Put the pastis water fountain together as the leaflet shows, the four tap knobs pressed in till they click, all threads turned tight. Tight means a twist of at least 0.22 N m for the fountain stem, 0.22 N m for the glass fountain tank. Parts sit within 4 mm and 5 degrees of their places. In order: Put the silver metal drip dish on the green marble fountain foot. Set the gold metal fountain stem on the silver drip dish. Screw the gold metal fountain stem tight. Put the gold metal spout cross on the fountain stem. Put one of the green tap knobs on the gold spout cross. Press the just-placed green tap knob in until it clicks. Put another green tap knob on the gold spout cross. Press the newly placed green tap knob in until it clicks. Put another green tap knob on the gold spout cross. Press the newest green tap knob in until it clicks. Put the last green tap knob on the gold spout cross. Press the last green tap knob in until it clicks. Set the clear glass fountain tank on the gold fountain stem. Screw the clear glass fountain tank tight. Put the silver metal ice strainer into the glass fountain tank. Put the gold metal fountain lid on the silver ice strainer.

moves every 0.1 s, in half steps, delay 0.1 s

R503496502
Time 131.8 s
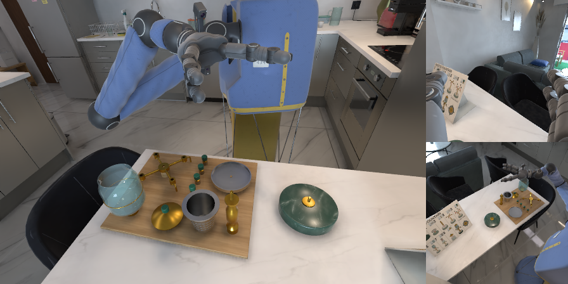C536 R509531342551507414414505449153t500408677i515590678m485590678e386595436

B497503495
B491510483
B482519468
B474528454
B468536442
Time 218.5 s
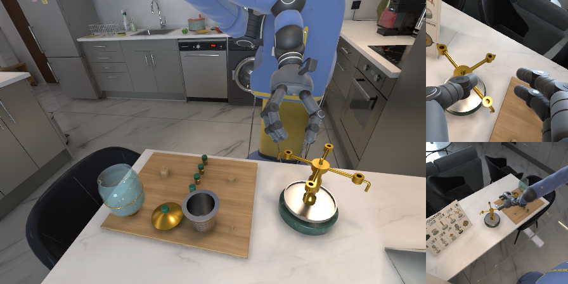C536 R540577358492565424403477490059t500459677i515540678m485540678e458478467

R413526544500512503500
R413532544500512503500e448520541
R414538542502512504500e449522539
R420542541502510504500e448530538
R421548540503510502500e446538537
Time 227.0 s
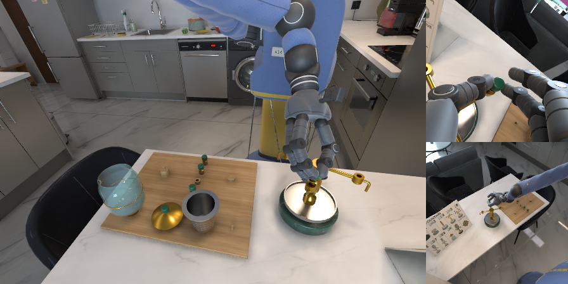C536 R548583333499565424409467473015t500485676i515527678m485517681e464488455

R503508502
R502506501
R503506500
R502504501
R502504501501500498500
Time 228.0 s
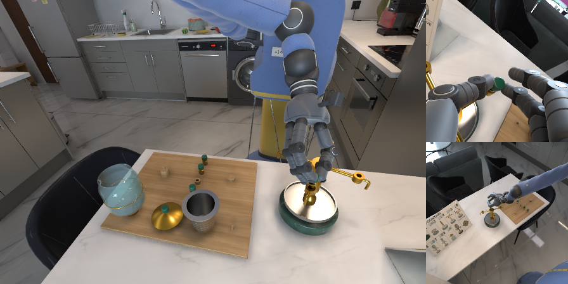C536 R548586333499565424409467473015t500485676i515527678m485517681e464490454

hold
R504480498
R505462494
R506458479
R507468468
R505482474
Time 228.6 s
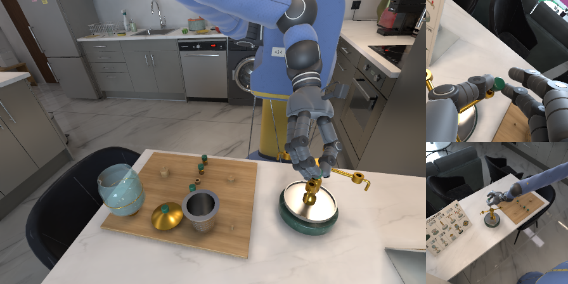C536 R548580331499565424409467473015t500485676i515527678m485517681e465487455

hold
hold
hold
hold
hold
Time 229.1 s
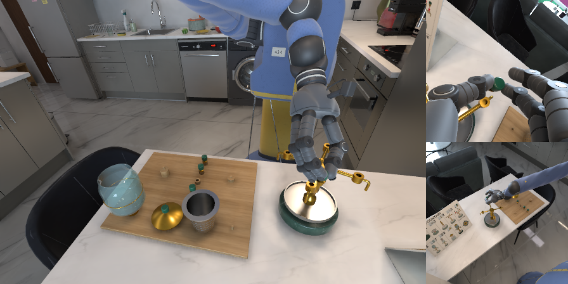C536 R548578327499565424409467473015t500485676i515527678m485517681e467487454

hold
hold
R502498514501496506500
R501500528501492508500
R501504528501492508500
R500510520499494507500
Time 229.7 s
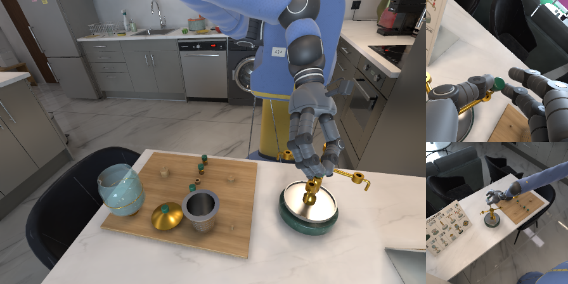C536 R548578331499566425412464470015t500485676i515527678m485517681e466486455

R501514508
R502512504
R503506502
hold
hold
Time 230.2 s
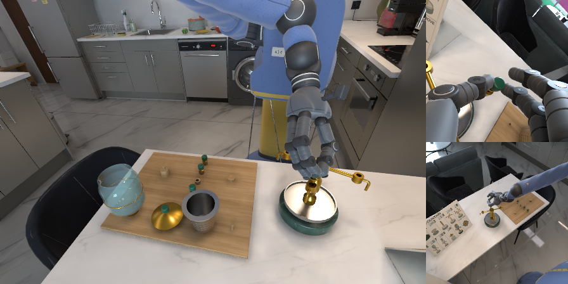C536 R548582333499565424413462468015t500485676i515527678m485517681e465487455

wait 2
R503502502
R503504502
R503506500
R503508500
R503508502
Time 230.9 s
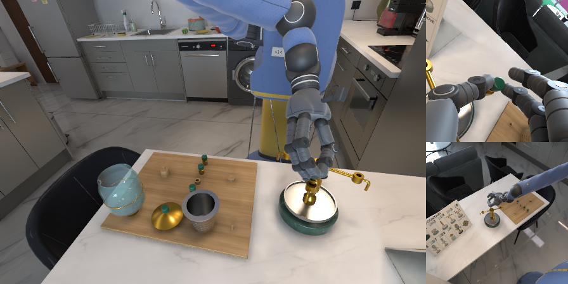C536 R548583333499566424413462468015t500485676i515527678m485517681e465488455

R503506502
R502506501
R503506500
R503506500
R502504501503500500500
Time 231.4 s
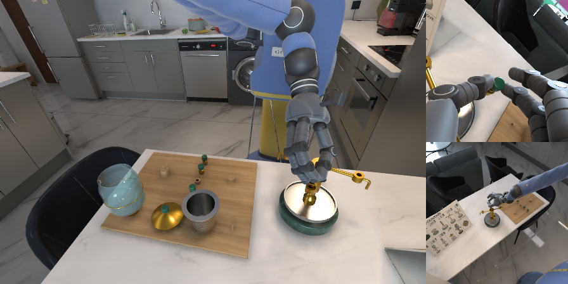C536 R548585333499566424413462468015t500485676i515527678m485517681e465489454

R502504501505500496500
R503498502500500500500
R503496502499500502500
R504498501
hold
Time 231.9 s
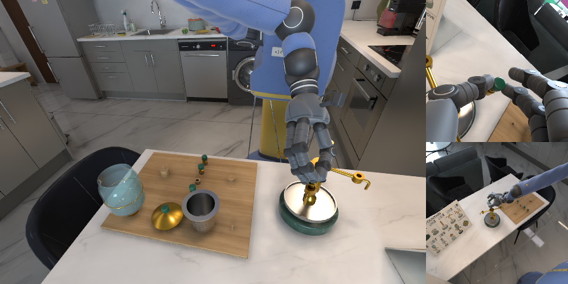C536 R548586333499566425413463468015t500485676i515527678m485518681e465489454

hold
hold
R503480500503500500500
R503464492
R506458479499500502500
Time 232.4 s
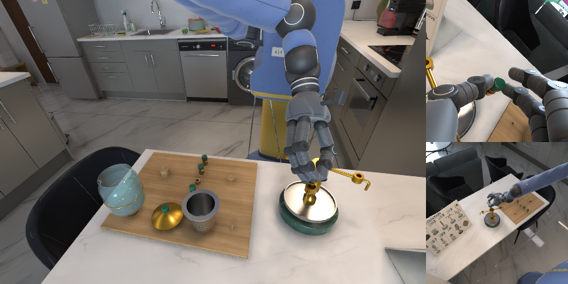C536 R548583332500567426413463467016t500484676i515527678m485518681e465489454

R511464470496500502500
R510478477496500502500
hold
R502496501
hold
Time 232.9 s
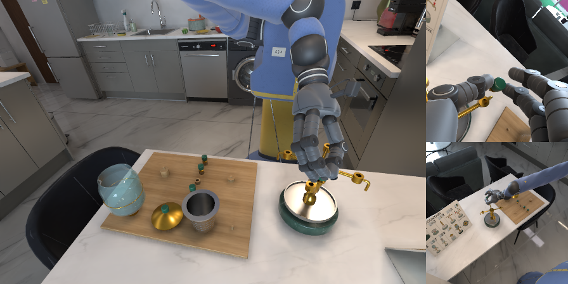C536 R549578328499566425413462468017t500484676i515527678m485519681e468486454

hold
hold
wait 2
R498504522497500500500
R495508539
R497512533
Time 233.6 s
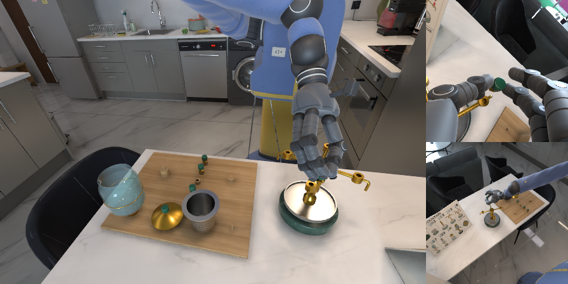C536 R549578329499565424413462468017t500484676i515527678m485519681e466486455

R501516516
R502514504500500500500
hold
hold
hold
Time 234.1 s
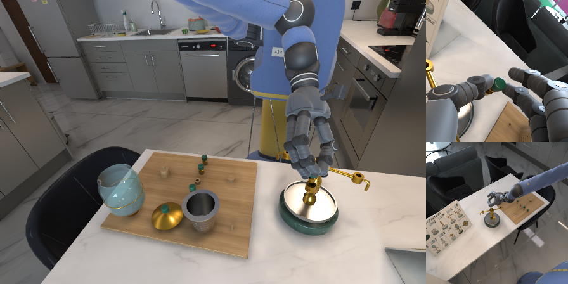C536 R548582333499565424413461468017t500484676i515527678m485519681e464488456

hold
hold
R504500501
R504502501
R504504501
R504506501
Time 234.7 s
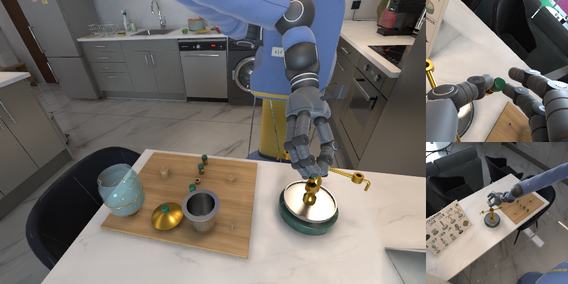C536 R548582333499565424413461468017t500484676i515527678m485519681e464488455

R503506502
R502508501
R502508501
R503508502
R504506501
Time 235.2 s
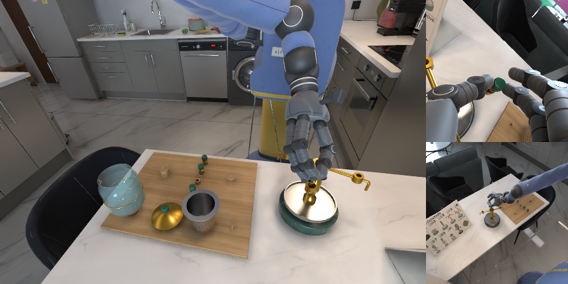C536 R548584333499565424413461468017t500484676i515527678m485519681e464489455

R504504501
R503502500502500497500
R500502500505500496500
R498504499506500495500
R504498501500500500500
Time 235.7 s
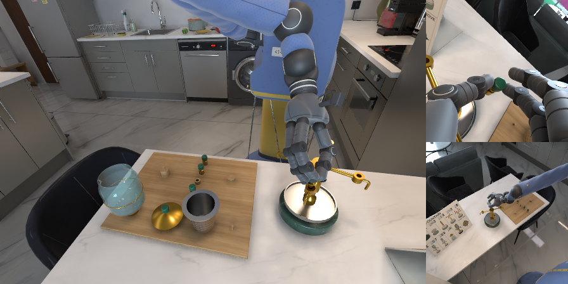C536 R548586333500566425413463468017t500484676i515527678m485519681e463490454

hold
Rt500496501
Rt500494501
Rt500493501
Rt500497500
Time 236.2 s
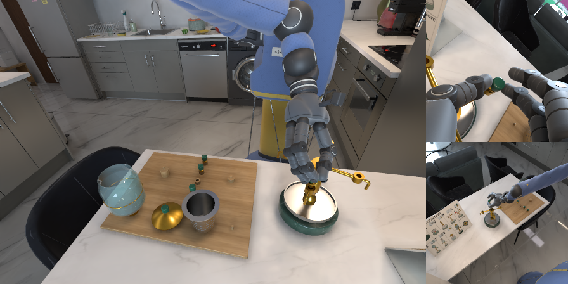C536 R548585333500566425413463468020t500480677i515527678m485517681e463490454

Rt500503499
Rt500511497
R503496502
R503482500
R504464495t500508498
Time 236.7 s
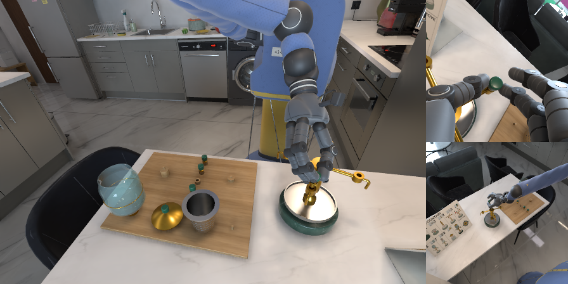C536 R548586333500566425413463468021t500478677i515527678m485514680e463490454

R506458482499500502500t500511498
R507462468498500503500t500513497
R507476472498502503500t500516495
Rt500516494
Rt500514493
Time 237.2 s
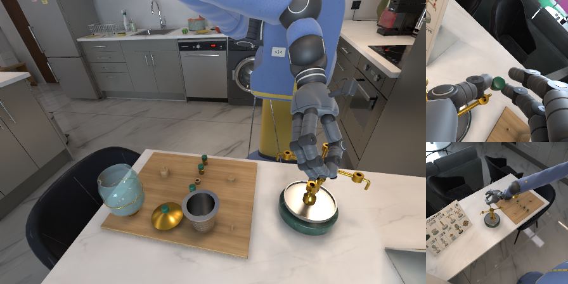C536 R549578328499565424413462469018t500482677i515527678m485518681e467487454

hold
hold
hold
hold
hold
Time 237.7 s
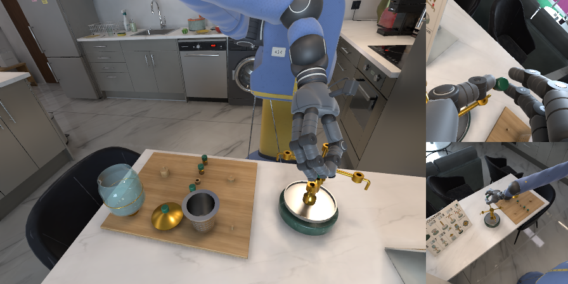C536 R549577328499565424413462469015t500487675i515527678m485521682e467487454

R503498512508496503500
R504500524514494505500
R506506522515494507500
R505514516514496505500
R504518508
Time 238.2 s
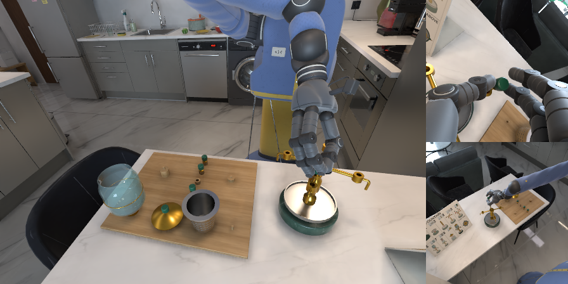C536 R549579332499571430416462462015t500487675i515527678m485522682e468485454

R502516504
hold
R503500502
hold
hold
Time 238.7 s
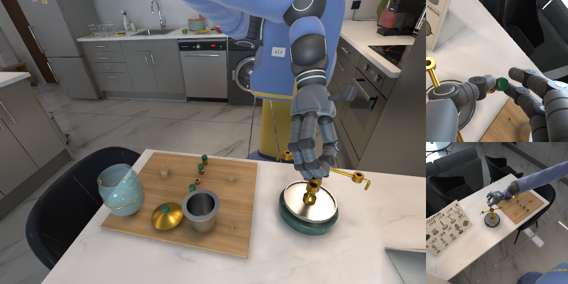C536 R549582333499573431416462461015t500487675i515527678m485522682e468486454

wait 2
R504498501
R506500502
R506504502
R503506502
R502508501
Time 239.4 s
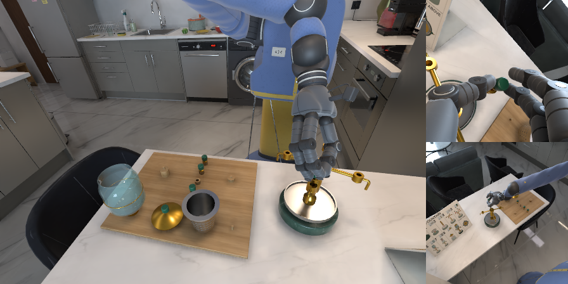C536 R550583333499573431416462461015t500487675i515527678m485522682e469486453

R502508501
R502508501
R504506501
R504504501
R502504501501500498500
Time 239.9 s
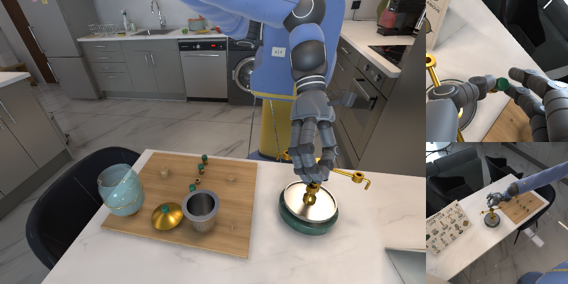C536 R550585333499573431416462461015t500487675i515527678m485522682e468488452

R500504500504500498500
R501504498505500496500
R501502498505500496500
R501502498506500495500
R503498502500500500500
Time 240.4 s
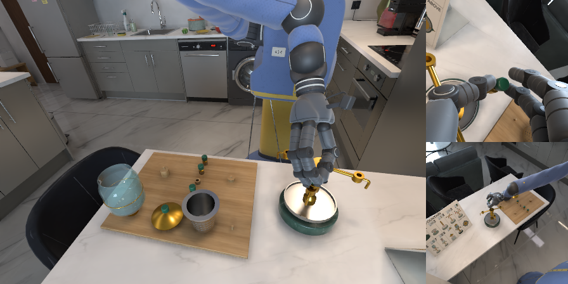C536 R549587332501575434415465460015t500487675i515527678m485522682e467489452

R503496502499500502500
hold
R504498501
hold
hold
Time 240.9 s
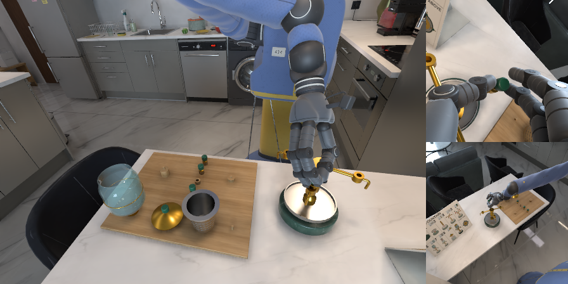C536 R550587332501575434415466460015t500488674i515527678m485522682e467489452

R503480500503500500500
R504462495500500500500
R508456483495500504500
R511464473492500507500
R509478479494500505500
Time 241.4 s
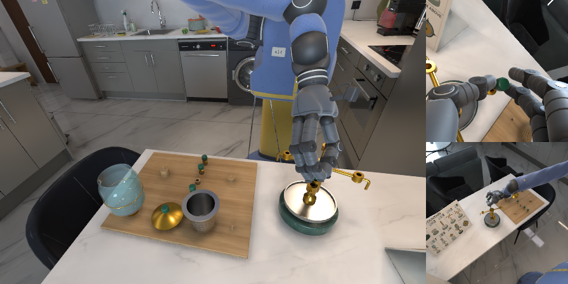C536 R550581331501575434415465460015t500487674i515527678m485522682e469487453

hold
R502496501
hold
hold
hold
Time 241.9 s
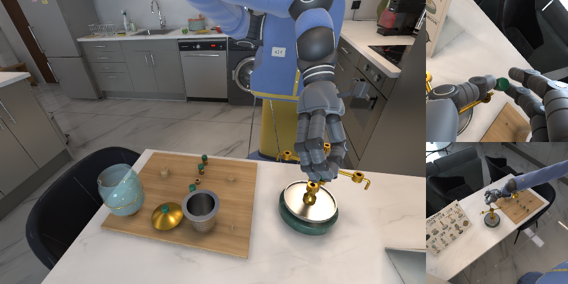C536 R550578328499573432416462461015t500487674i515527678m485522682e471485452

hold
R502504520503500500500
R502510537506502499500
R501514528
R503516512
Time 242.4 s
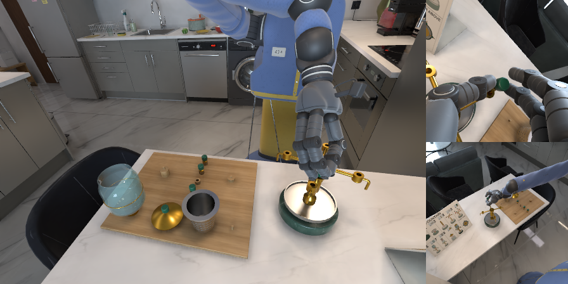C536 R551580331499574433416463461015t500487674i515527678m485522682e470485453

hold
R502502501
hold
R503496502
hold
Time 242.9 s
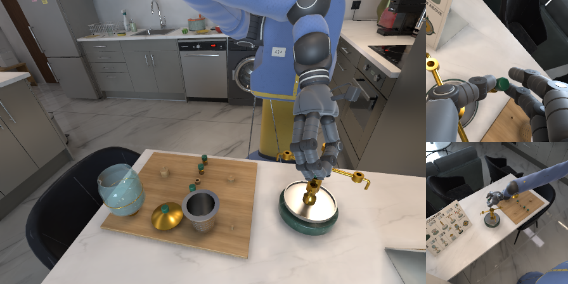C536 R550582333499575433416464461015t500487674i515527678m485522682e469486453

hold
hold
R503500500
R504502501
R503504502
R503506502
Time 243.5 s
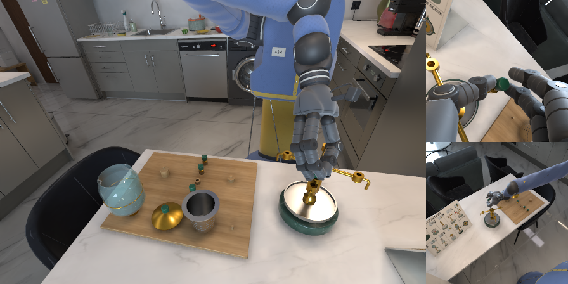C536 R551583333499575433415464461015t500487674i515527678m485522682e470486452

R502506501
R503508500
R503508500
R503508502
R503506502
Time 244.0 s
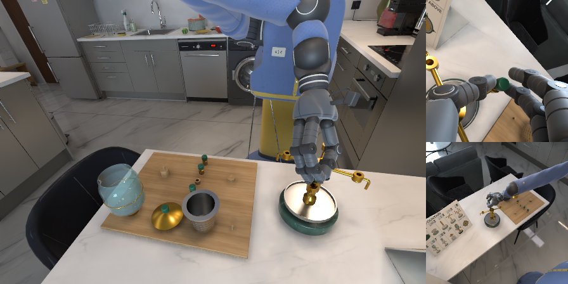C536 R551585333499575433415464461015t500488674i515527678m485522682e469488452

R502504501
R501502498502500497500
R501502498505500496500
R500504500505500496500
R501504498506500495500
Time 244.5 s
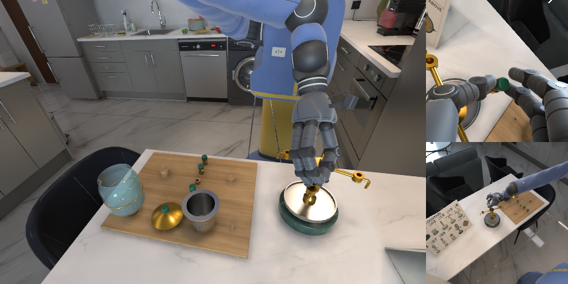C536 R550587333500576435415466460015t500488674i515527678m485522682e469489451

R504496501499500502500
hold
hold
R502498501
hold
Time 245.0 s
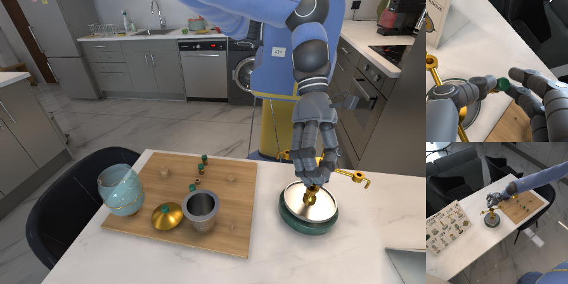C536 R551587332500576435415466460015t500488674i515527678m485523682e469489451

hold
R503498502
R502500504
R500500503501500498500
R500502500504500498500
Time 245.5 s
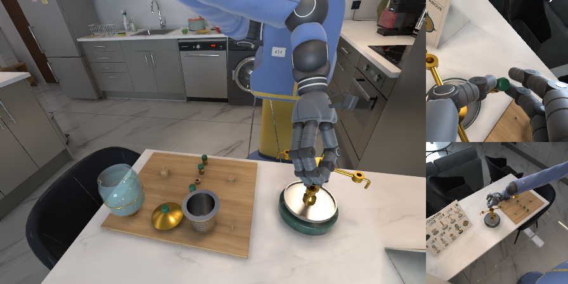C536 R550587333500576435415466460015t500488674i515527678m485523682e469489451

R501504498507500498500
R503498502500500500500
hold
R503498502500500500500
hold
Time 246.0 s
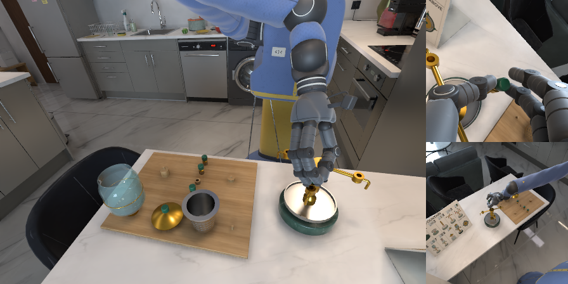C536 R550587333501577436415467460015t500488674i515527678m485523682e468490452

hold
hold
hold
R504480498
R505462494
R508456481495500504500
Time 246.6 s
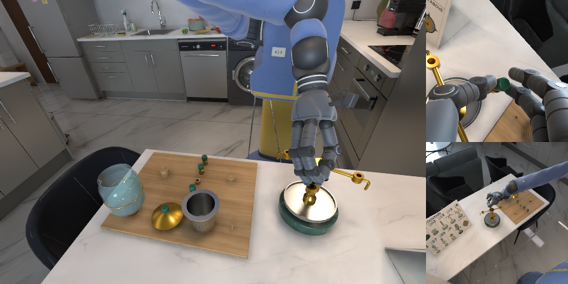C536 R550584332501577436414468460015t500488674i515527678m485523682e468489452

R508462471492500507500
R506476476
hold
R502496501497500500500
hold
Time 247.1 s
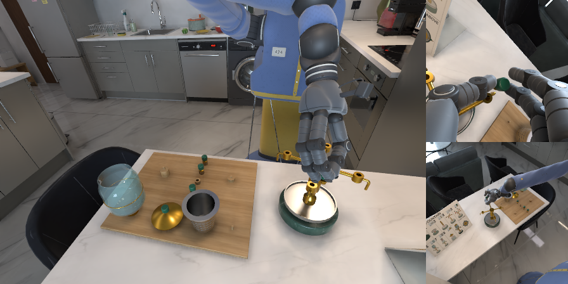C536 R551578328499575434415464461015t500488674i515527678m485523682e472486451

hold
hold
hold
hold
R498500516503500500500
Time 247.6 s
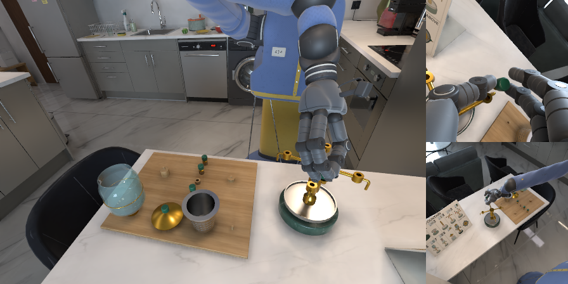C536 R551578328499574433415464461015t500488674i515527678m485523682e472486451

R495502529504500501500
R496508528504500501500
R498516519
R498518509
R502512504
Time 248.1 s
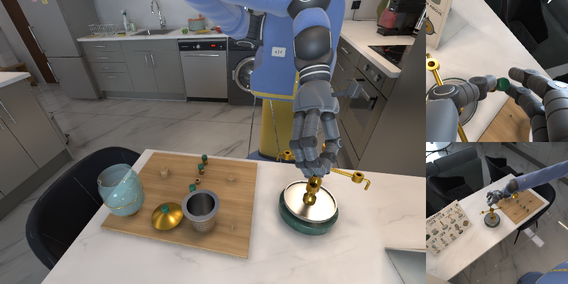C536 R550581333499576435415465460015t500488674i515527678m485523682e469486453

R503504502
hold
hold
R503498502
R503500502
R503504502
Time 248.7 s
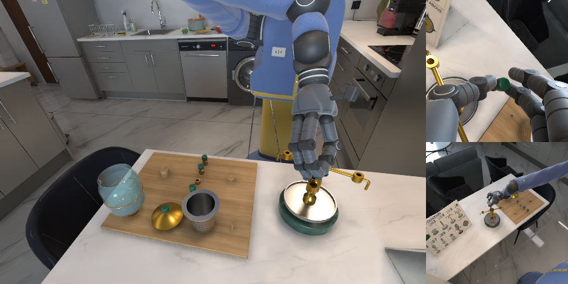C536 R550583333499576435415465460015t500488674i515527678m485523682e469487453

R504506501
R504506501
R503506502
R502508501
R502508501
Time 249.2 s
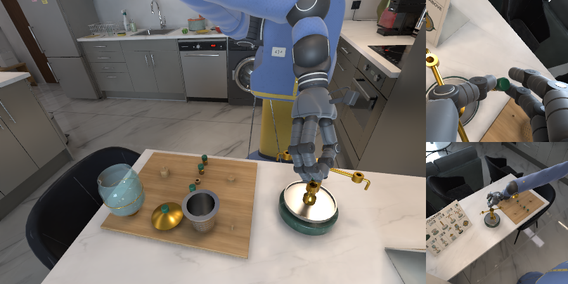C536 R550585333499576435416465460015t500488674i515527678m485523682e469488452

R503506500
R504504501
R504504501501500498500
R502504501505500496500
R498502499505500496500
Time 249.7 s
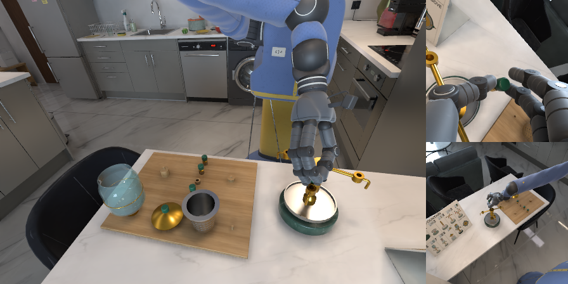C536 R550587333499577436415466460015t500488674i515527678m485523682e469489451

R503498502500500500500
R504498501499500502500
R504498501
hold
hold
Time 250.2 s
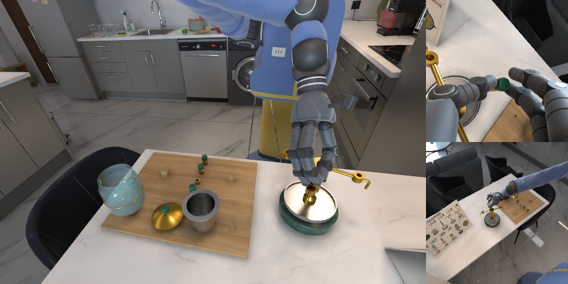C536 R550587333500578437415466459015t500488674i515527678m485523682e469489451

hold
R504480498501500498500
R505462494
R506456479498500503500
R510464467496500505500
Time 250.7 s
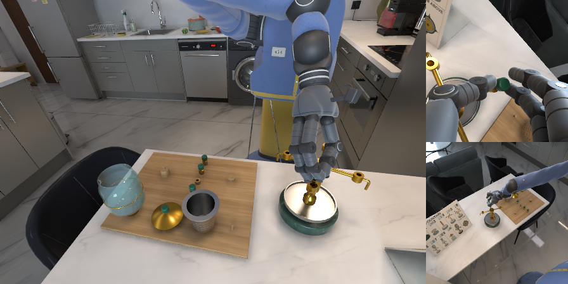C536 R550582332500578437415467459015t500488674i515527678m485523682e469488452

R511478476
hold
R502496501497500500500
hold
hold
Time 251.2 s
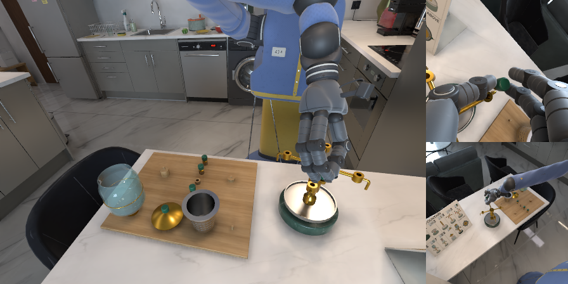C536 R551579328499577436415465460015t500488674i515527678m485523682e472486451

hold
hold
hold
R498504519
R497510533501502498500
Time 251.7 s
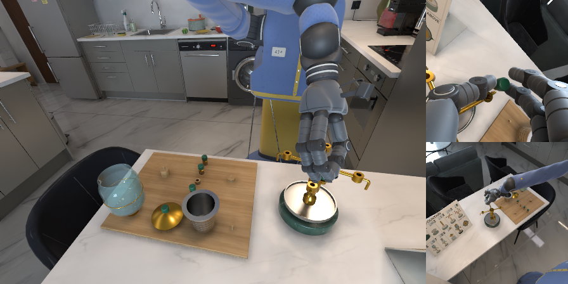C536 R551579328499576436416465460015t500488674i515527678m485523682e472486451

R499514527
R503516512
R503510502
R503502500
hold
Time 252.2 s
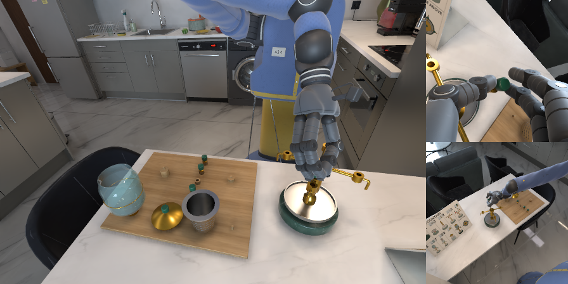C536 R550582333499577436415466460015t500488674i515527678m485523682e470487452

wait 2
R503500500
R503502500
R502504501
R502506501
R503508502
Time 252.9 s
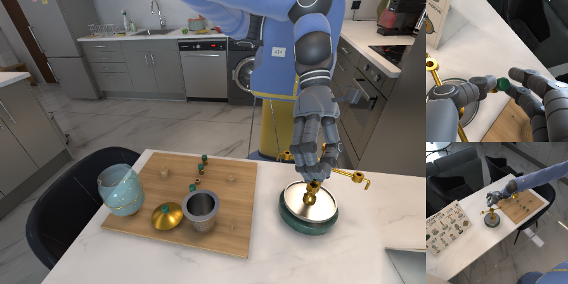C536 R550583332499577436415466460015t500488674i515527678m485523682e469488452

R504508501
R504508501
R502508501
R502506501
R502504501
